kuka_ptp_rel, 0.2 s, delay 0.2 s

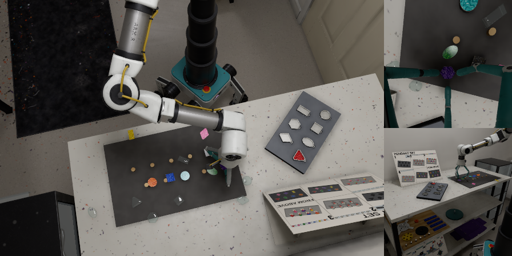R joints 30 59 -59 98 57 -72 -95, 469 -397 13, 0 0 -100, -67 74 0, 44, tips 0 -28 168, 25 14 168, -24 14 168. Torso joints 532. Base. Camera 544 -661 1242, -21 22 -95, 74 67 -1

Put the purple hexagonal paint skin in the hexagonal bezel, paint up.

PTP_REL {A1 -0.30, A2 -0.84, A3 -0.30, A4 -1.53, A5 -0.45, A6 0.91, A7 -0.49}
GRIP(43.3)
